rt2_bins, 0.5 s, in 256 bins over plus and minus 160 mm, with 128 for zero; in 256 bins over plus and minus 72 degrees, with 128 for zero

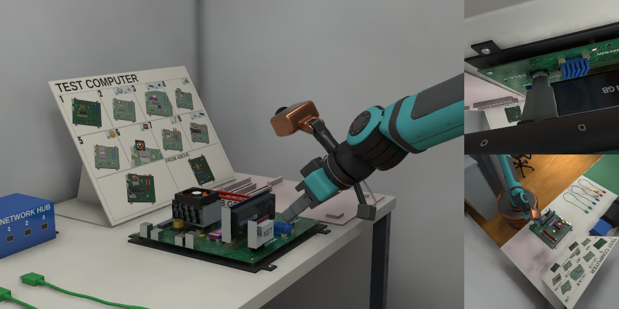R 669 123 32, 62 36 -70, -50 86 0, 0. Camera -272 720 388, 87 -45 -22, -46 -89 -1

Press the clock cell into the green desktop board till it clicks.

0 84 103 173 128 128 128 162
